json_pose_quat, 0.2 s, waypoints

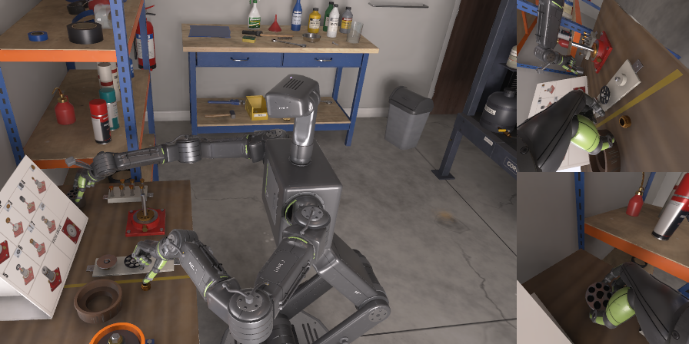R 744 -293 55, 45 11 -89, 27 -96 2, 35, tips 15 13 125, 16 81 126, 6 45 62, -10 43 55, -22 42 51. L 488 129 63, 50 14 -85, -25 97 0, 24, tips 15 -20 124, 15 -74 126, 7 -43 74, -10 -40 66, -21 -39 59. Base. Camera 370 1039 992, -18 -82 -54, -98 17 6
{"right": {"position": [0.744, -0.293, 0.055], "rotation": [0.023, -0.962, -0.135, -0.236], "gripper": 0.035, "thumb": [0.015, 0.013, 0.125], "index": [0.016, 0.081, 0.126], "middle": [0.006, 0.045, 0.062], "ring": [-0.010, 0.043, 0.055], "little": [-0.022, 0.042, 0.051]}, "left": {"position": [0.488, 0.129, 0.063], "rotation": [0.269, -0.122, 0.955, 0.036], "gripper": 0.024, "thumb": [0.015, -0.020, 0.124], "index": [0.015, -0.074, 0.126], "middle": [0.007, -0.043, 0.074], "ring": [-0.010, -0.040, 0.066], "little": [-0.021, -0.039, 0.059]}, "base": [0.000, 0.000, 0.000]}

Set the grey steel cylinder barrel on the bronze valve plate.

{"right": {"position": [0.743, -0.292, 0.049], "rotation": [0.023, -0.963, -0.128, -0.235], "gripper": 0.019, "thumb": [0.020, 0.047, 0.116], "index": [0.019, 0.048, 0.118], "ring": [-0.010, 0.042, 0.056]}, "left": {"position": [0.487, 0.129, 0.063], "index": [0.015, -0.074, 0.125], "middle": [0.006, -0.043, 0.074], "little": [-0.021, -0.039, 0.060]}}
